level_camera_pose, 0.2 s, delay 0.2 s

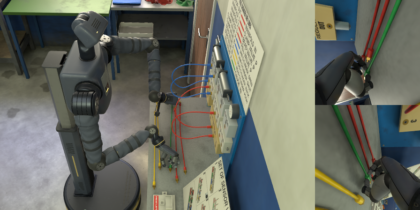R 87 1375 976, -2 75 -66, 100 -1 -5, 1, tips 18 35 106, 18 60 108, 7 43 68, -9 40 61, -20 39 54. L 113 1375 1485, 4 74 67, -100 0 6, 2, tips 17 -35 106, 18 -59 108, 7 -43 67, -9 -40 59, -21 -40 54. Base. Camera 2197, 1 68 73, 100 -1 0
R522844494498575434600499495001t500500500i500500500m500500500r500500500l500500500 L528844621504574567400500506002t500500500i500500500m500500500r500500500l500500500 B500500500

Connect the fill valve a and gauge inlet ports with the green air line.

R523835494503576435600498502000t502518489i504481488m500500496r500501497l500501498 L527835620509576565401502512000t501485491i503515491m500499496r499498496l500498497
